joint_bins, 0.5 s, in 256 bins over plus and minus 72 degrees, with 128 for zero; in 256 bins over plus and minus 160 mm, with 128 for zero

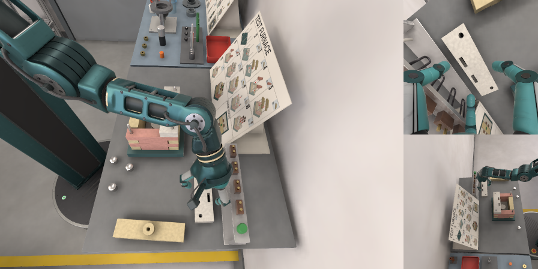R joints -20 33 54 -31 -60 -128, 592 135 65, 0 -1 -100, -92 40 0, 88, tips 0 -52 152, 46 26 153, -45 26 153. Torso joints 754. Base. Camera 653 -37 605, -26 47 -85, 83 56 5

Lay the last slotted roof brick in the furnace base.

128 128 125 127 130 129 153 128 128 128 128 128 128 128 128 128 124 128 128 128
